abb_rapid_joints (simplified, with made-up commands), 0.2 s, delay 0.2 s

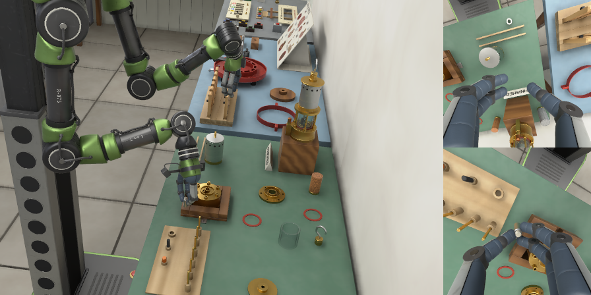R joints -22 -11 116 -39 -96 -106, 397 -167 950, -1 1 -100, -51 86 2, 2, tips 0 -10 145, 12 13 147, -12 6 145. L joints 1 9 122 -39 -109 -131, 484 292 1107, 0 0 -100, 34 94 0, 29, tips 0 24 146, 12 -22 147, -12 -22 147. Torso joints 759. Base. Camera 532 -1344 1901, -3 84 -54, 99 9 8
T_ROB_R: MoveAbsJ [-21.6,-11.3,115.8,-38.8,-95.9,-106.3], v10, fine, tool0;
T_ROB_R: g_MoveTo 1.6;
T_ROB_R: Set_thumb [0.0,-9.5,144.9];
T_ROB_R: Set_index [11.5,12.7,146.6];
T_ROB_R: Set_middle [-11.5,5.7,145.2];
T_ROB_L: MoveAbsJ [0.7,8.7,122.1,-39.5,-109.1,-131.3], v10, fine, tool0;
T_ROB_L: g_MoveTo 29.5;
T_ROB_L: Set_thumb [0.0,24.1,145.5];
T_ROB_L: Set_index [11.5,-22.5,146.5];
T_ROB_L: Set_middle [-11.5,-22.5,146.5];
Set_torso [758.9];
Set_base [0.0,0.0,0.0];

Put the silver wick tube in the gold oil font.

T_ROB_R: MoveAbsJ [-30.8,3.1,104.9,-39.0,-106.9,-98.8], v300, fine, tool0;
T_ROB_R: g_MoveTo 0.0;
T_ROB_R: Set_thumb [0.0,-6.1,143.7];
T_ROB_R: Set_index [11.5,8.3,145.1];
T_ROB_R: Set_middle [-11.5,5.4,145.0];
T_ROB_L: MoveAbsJ [0.7,8.6,122.3,-39.5,-109.1,-131.3], v10, fine, tool0;
T_ROB_L: g_MoveTo 29.4;
T_ROB_L: Set_thumb [0.0,23.4,145.3];
T_ROB_L: Set_index [11.5,-22.8,146.2];
T_ROB_L: Set_middle [-11.5,-22.8,146.2];
Set_base [0.1,0.1,0.0];
